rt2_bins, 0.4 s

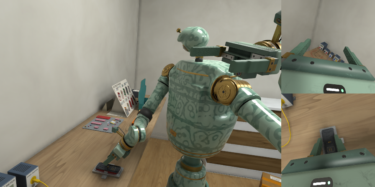R 486 -18 65, 53 -36 -77, -57 -82 0, 41. L 393 482 595, 100 -3 -7, -2 -99 16, 110. Base. Camera 667 784 608, -37 -90 -24, -93 36 6

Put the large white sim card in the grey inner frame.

0 127 121 138 129 130 128 161 128 128 128 128 128 128 0 128 128 128
